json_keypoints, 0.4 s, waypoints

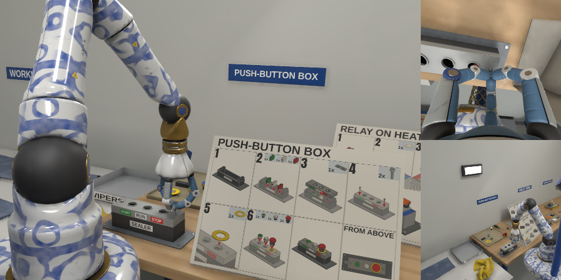R 416 -41 80, 0 0 -100, -44 -90 0, 3, tips 0 -10 133, 9 5 133, -7 4 133. Base. Camera -391 -416 468, 92 33 -23, 34 -94 3
{"arm": {"points": [415.4, -40.5, 199.7, 421.0, -30.5, 79.7, 410.9, -50.9, 79.7], "thumb": [0.0, -9.6, 132.5], "index": [8.6, 5.2, 132.8], "middle": [-7.3, 4.4, 132.9]}, "base": [0.0, 0.0, 0.000]}

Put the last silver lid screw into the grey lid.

{"arm": {"points": [416.3, -38.0, 199.0, 420.1, -28.6, 79.0, 413.7, -47.6, 79.0], "thumb": [0.0, 1.2, 123.9], "index": [-3.5, -3.0, 122.8], "middle": [5.7, -3.8, 121.0]}, "base": [0.1, 0.0, 0.000]}
